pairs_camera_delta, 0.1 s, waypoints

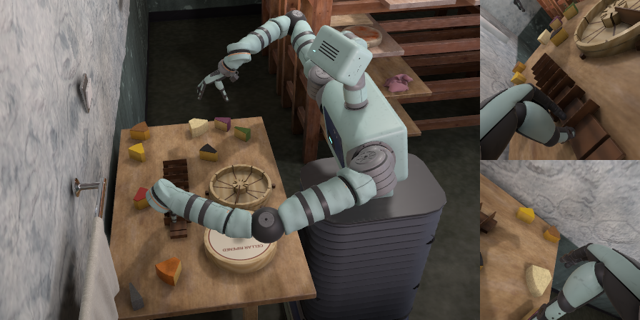R -97 -223 1730, 2 78 62, -98 -11 18, 81, tips 13 -10 103, 18 89 104, 3 90 105. L -200 171 1460, 2 78 63, 13 62 -77, 7, tips 12 -25 105, 13 -53 105, 6 -37 62. Base. Camera 1098, -2 -78 -62

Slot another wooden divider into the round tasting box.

R: position x=+0 y=+1 z=+1 | L: position x=+0 y=+3 z=+3 rotation rx=-0.1 ry=-0.7 rz=-0.5 grip=+1 thumb thumb_x=+0 thumb_y=+0 thumb_z=+0 index index_x=+0 index_y=-1 index_z=+0 middle middle_x=+0 middle_y=+0 middle_z=+0 | base forward=+0 left=+0 turn_left=+0.0
